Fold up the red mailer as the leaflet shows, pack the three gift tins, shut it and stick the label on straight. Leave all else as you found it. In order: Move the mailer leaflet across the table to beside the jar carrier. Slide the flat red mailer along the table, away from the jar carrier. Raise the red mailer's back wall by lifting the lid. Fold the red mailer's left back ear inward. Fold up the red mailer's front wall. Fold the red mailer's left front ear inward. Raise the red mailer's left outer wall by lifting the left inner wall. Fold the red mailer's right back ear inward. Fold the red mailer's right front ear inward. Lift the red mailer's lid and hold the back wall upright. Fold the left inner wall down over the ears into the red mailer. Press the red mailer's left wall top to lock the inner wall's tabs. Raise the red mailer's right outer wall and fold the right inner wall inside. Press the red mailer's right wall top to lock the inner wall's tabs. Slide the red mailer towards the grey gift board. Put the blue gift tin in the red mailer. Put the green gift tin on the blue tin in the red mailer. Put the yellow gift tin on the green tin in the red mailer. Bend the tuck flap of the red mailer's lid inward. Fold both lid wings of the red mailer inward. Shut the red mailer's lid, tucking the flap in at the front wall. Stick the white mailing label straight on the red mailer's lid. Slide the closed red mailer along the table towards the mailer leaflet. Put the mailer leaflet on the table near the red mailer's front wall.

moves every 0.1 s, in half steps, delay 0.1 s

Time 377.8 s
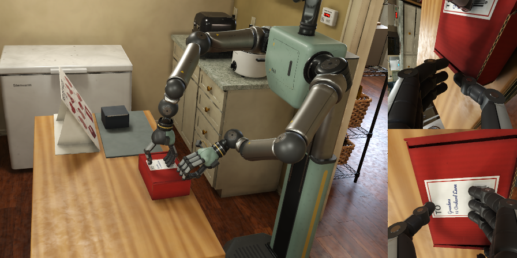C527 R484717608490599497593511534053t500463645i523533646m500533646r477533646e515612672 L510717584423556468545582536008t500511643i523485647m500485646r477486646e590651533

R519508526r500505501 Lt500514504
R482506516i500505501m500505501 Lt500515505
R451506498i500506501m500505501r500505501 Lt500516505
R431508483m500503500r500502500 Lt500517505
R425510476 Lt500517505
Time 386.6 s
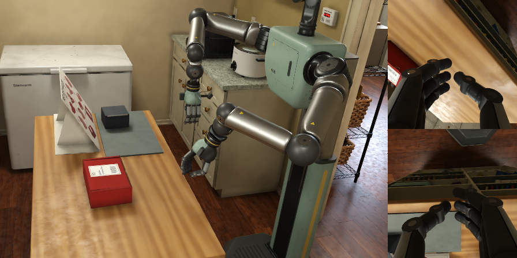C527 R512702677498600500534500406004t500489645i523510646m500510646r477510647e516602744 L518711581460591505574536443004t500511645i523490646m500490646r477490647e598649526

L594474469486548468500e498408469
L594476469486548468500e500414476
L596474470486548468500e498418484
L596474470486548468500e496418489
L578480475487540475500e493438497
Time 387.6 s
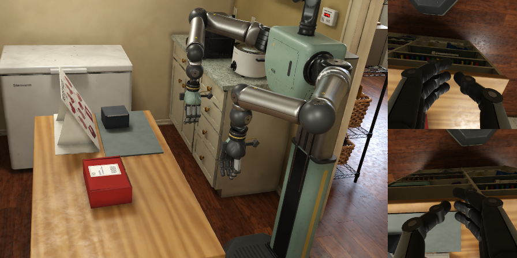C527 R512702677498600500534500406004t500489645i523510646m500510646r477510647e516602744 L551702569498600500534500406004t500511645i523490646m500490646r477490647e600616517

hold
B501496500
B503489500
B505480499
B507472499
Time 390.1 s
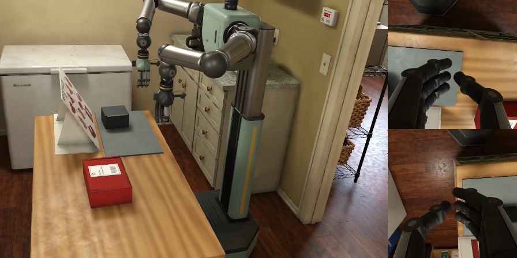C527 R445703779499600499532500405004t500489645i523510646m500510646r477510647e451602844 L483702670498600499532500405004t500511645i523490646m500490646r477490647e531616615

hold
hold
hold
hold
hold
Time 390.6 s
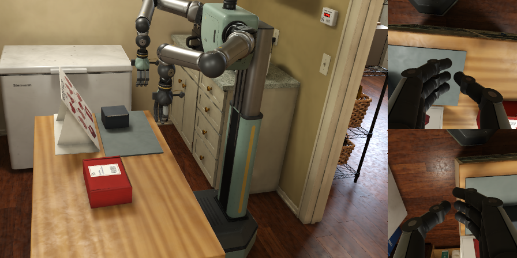C527 R445702780498600500532500405004t500489645i523510646m500510646r477510647e450602847 L482702671498600500532500405004t500511645i523490646m500490646r477490647e529616618

hold
hold
hold
hold
R503500499 L503500499
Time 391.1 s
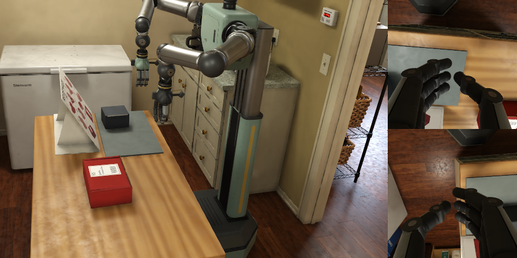C527 R444702780498600500532500405004t500489645i523510646m500510646r477510647e450602847 L482702672498600500532500405004t500511645i523490646m500490646r477490647e529616618

R502510501e499512497 L502510501e497512501
R502526501e499528497 L502526501e497528501
R502540501e499542497 L502540501e497544501
R502546501e499548497 L502546501e497548501
R502548501e498550499 L502548501e497548501
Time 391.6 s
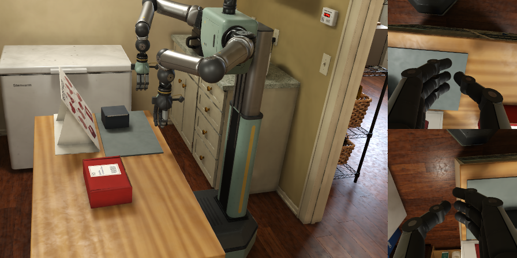C527 R444709780498600500532500405004t500489645i523510646m500510646r477510647e449608847 L482709672498600500532500405004t500511645i523490646m500490646r477490647e529622618

R502542501e498544499 L502542501e497544501
R502528501e500532500 L502526501e497532501
L504510502
hold
L502498501
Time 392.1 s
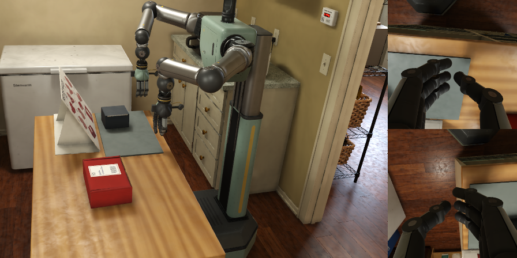C527 R444717780498600500532500405004t500489645i523510646m500510646r477510647e450617847 L482717672498600500532500405004t500511645i523490646m500490646r477490647e529631618

hold
R502500501
R491496500495498502500t500498500i500502501m500502501r500502500 L492496494502502505500t500502500i500498500m500498500r500498500
R451480496477490512500t500494500i500506501m500505501r500506500 L459480474510510522500t500506500i500495500m500494500r500495500e553488477
R412464492460482522500t500491500i500509500m500509500r500509500 L428466451518518538500t500509500i500491500m500491500r500491500
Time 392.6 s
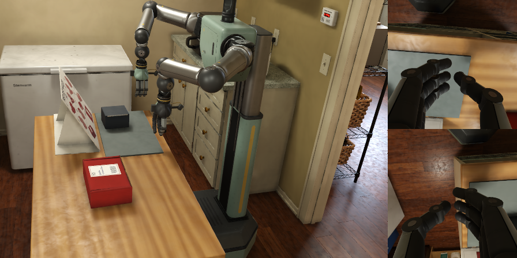C527 R442717780497600496534497406005t500488645i523510647m500511647r477511647e450617848 L480717671495600501531503405005t500512645i523489646m500489646r477489647e530631618

R394456493452478525500t500489500i500511500m500511500r500511500 L415458439521522548500t500511500i500489500m500489500r500489500
R390458492452478525500t500491500i500509500 L412458438522522549500t500509500
R386458492451478527500e551524559 L404458434522522551500
R385462489449478526500e537518540 L402460434522522551500e555506493
R384466487451478527500 L402466435522522551500e529510498
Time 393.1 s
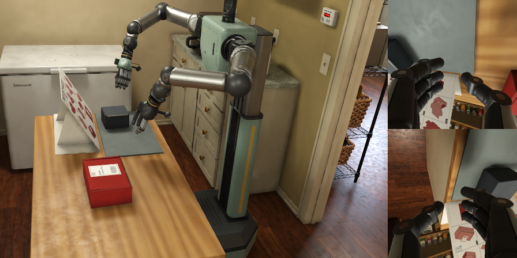C527 R412705777480586453555470422028t500476645i523522647m500522647r477522647e465622869 L454706655456586525504530405028t500524645i523478646m500478646r477478647e554631611

R384474480451478527500 L397472440522520551500e502518501
R386490470455480524500 L393488451521520546500e466532507
R388502462457480523500 L387500460519520546500e435540513
R389508454460482522500 L386508466518518543500
R397512455463484519500 L391510470517516540500
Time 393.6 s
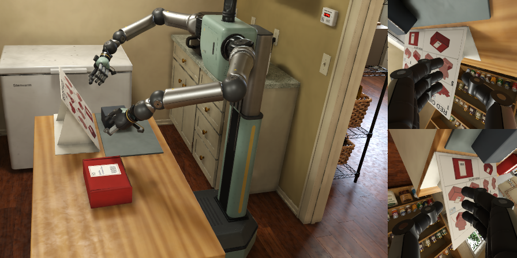C527 R380701769477554419576458450029t500476645i523523647m500523647r477523647e461629865 L425701642433555550471542414029t500524645i523477646m500477646r477477647e550637612

R418510462469486515500 L412508477514512532500
R438508471475490513500 L433506484510508526500
R448504475477492512500 L443502486509508524500
R455504478481494509500 L448502488508508521500
R474504484489496506500 L470502494
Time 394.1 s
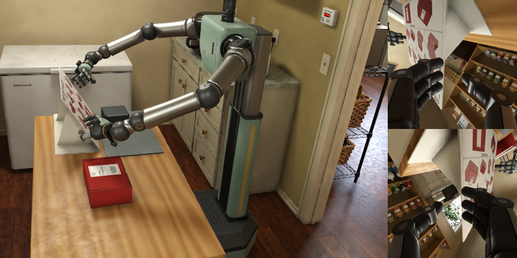C527 R360703760482530406586459470029t500476645i523523647m500523647r477523647e450647843 L403703636428529563450541424029t500524645i523477646m500477646r477477647e528649622

hold
L504494502
R507494503
hold
hold
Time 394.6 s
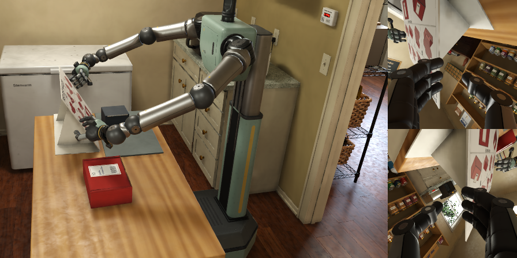C527 R358703759483527405587460473029t500476645i523523647m500523647r477523647e448651836 L401703635428527564449541424029t500524645i523477646m500477646r477477647e522652626

R511500479500502500500 L490500524500502500500
R526496450498504499500t500501500i500499500m500499500 L476498559t500499500
R529494443t500502500r500499500 L473496571502502501500t500497500i500503500m500503500r500503500
R524496456500502500500t500507498i500496499m500496499r500497499 L483496554500502500500t500494498i500502499r500503499
R515498470t500502500i500498500m500498500r500498500 L492498534t500498500i500501500m500501500r500501500
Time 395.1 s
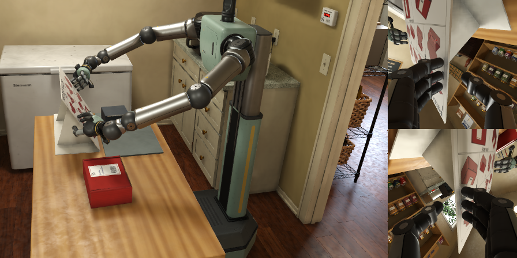C527 R361703750481526405587459471027t500477645i523522647m500522647r477522647e449651838 L395703646428526565447541425027t500523645i523478646m500478646r477478647e520653628

R512498477t500504500i500495500m500496500r500495500 L497498523t500496500i500503500m500503500r500503500
R508498486t500504499i500497500m500498500r500498500 L499498513i500503501m500503501r500504501
Rt500513495i500493498m500493498r500494498 L501498507t500499500i500499500m500501500r500500501
Rt500501500i500499500m500498500r500498500 Lt500491497i500504499m500505499r500504499
R502498501t500503499i500497499m500498499r500498499 L504498502t500500501i500500501m500501500r500501500
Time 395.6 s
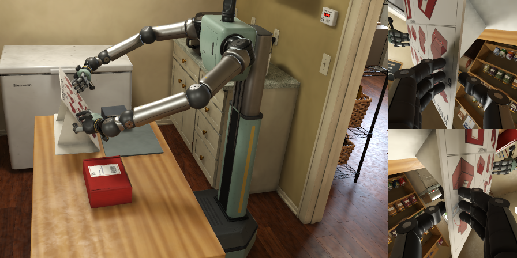C527 R363703745481526405586459471013t500486643i523517646m500516646r477517646e449651837 L394703651429527565447541425020t500519645i523480646m500481647r477481647e519653628

R502498501t500499501i500499500r500499500 Lt500497501i500504501m500504500r500505500
Rt500501500i500498500m500498500 Lt500498501i500504500m500499500r500505500
Lt500495500i500506500r500506500
Rt500502500i500498500r500499500 Lt500495500i500506500m500499500r500500499
Lt500495500i500501500
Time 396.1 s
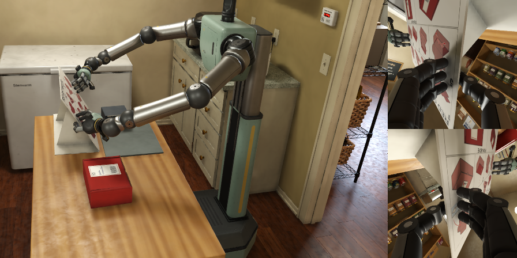C527 R363703745481526405586459471012t500486643i523516646m500515646r477516645e449651837 L394703651429527565447541426013t500514645i523485647m500482647r477486647e519653628

Rt500502499i500497499m500498499r500498500 Lt500495500
Rt500503499i500497499m500498499r500498500 Lt500495500r500499500
Rt500501500i500498499r500499500 Lt500496498i500506498m500503499r500503500
Rm500499500 Lt500489494i500511496m500507498r500507498
Rt500501500i500499500m500499500r500499500 Lt500483490i500515494m500511496r500511496
Rt500502500i500498500m500499500 Lt500483490i500515494
Rt500503499m500498500r500498500 Lt500483490i500516494r500510496
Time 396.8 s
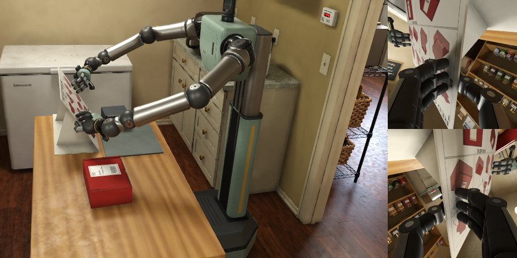C527 R363703745480526405586459471007t500488643i523513646m500513645r477513645e449651837 L394703651429527565447541426003t500508644i523486647m500487645r477487646e519653628

Rt500504499i500497500m500498500r500498500 Lt500483491
Rt500505498i500497499m500497499r500497499
Rt500506498i500496499m500497499r500497499
Rt500507497m500496499r500497499
Rt500508497i500495498r500497499
Rt500508497m500496499r500496499
R506496502t500509496i500494498m500495498
Rt500510496r500495499
Rt500511495i500493498m500494498
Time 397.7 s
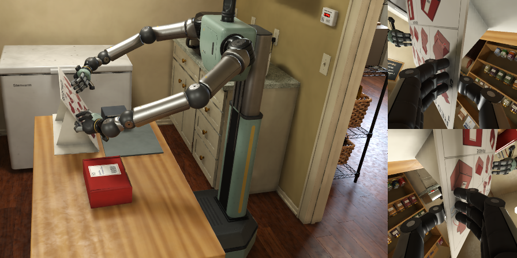C527 R363703745481526405586459471004t500489643i523511646m500511645r477511645e449650837 L394703651429526566447541426003t500508644i523487647m500487645r477487646e518653629

Rr500495498
R504488502t500512494i500493497m500493498r500494498 L504490502
R507456503t500513494i500492497 L508456501
R515420505t500514494r500493498 L514420504
R525402509t500515493i500492497m500492497r500493497 L523404508
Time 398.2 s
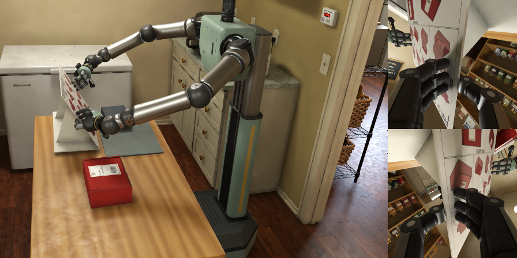C527 R364697746481526405586459471003t500490643i523510646m500510646r477510645e449648840 L395697651429526566447541426002t500508644i523487647m500487645r477487646e520652627

R534408513e509444545 L532410512
R541414516t500517492i500491497m500491497r500492497e516448548 L540416513e547458468
R551428518 L550428515
R568454523 L567454521
R581480529 L582478527
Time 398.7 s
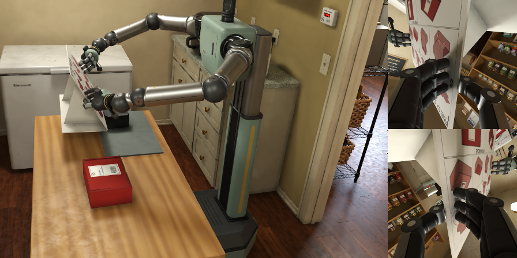C527 R375676749481526405586459471002t500490643i523510646m500510646r477510646e454634855 L405676654429526566447541426003t500508644i523487647m500487645r477487646e534641617

R589492530502502501500 L589490530
R589496530 L588496527499500502500
R591498531 L588498527
R588498529 L588500527
R587498531 L588498527
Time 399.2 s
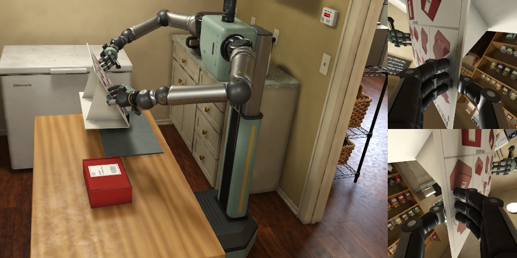C527 R398674757480526406586459470003t500490644i523510646m500510646r477511646e468632873 L429674662429526566446541426003t500508644i523487647m500487645r477487646e555638611

R589498532 L590498528
R590498533 L589498530
R581498529 L580498526
R547498516 L548498514
R515500505
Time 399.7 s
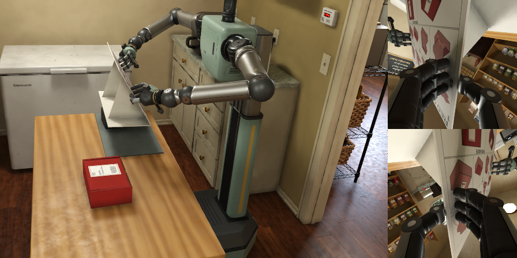C527 R421674765480526406586459471003t500490644i523510646m500510646r477511646e485631885 L451674669430526566446541426002t500508644i523487647m500487645r477487646e576634611

hold
hold
R502496501500502500500
hold
L508496501
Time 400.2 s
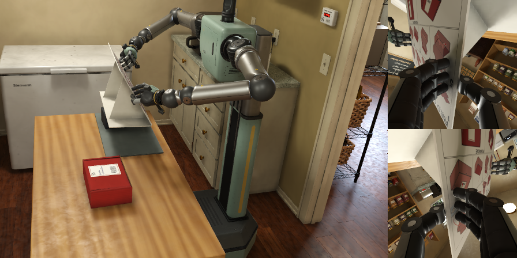C527 R421674764480526405586459471002t500490644i523510646m500510646r477511646e486631886 L451675669430526566446541427002t500508644i523487647m500488645r477487646e577633611

R501498503502502501500 L506496501498496499500
hold
hold
L503498499
hold
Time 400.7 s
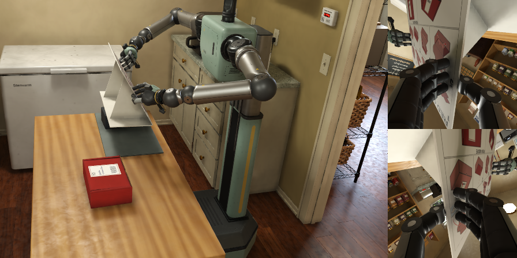C527 R421674764480526406586459471003t500490644i523510646m500510646r477511646e486631886 L451674669429526566446541426002t500508644i523487647m500488645r477487646e578633611

B500501500
B499506500
B499514500
B498523500
B497530500
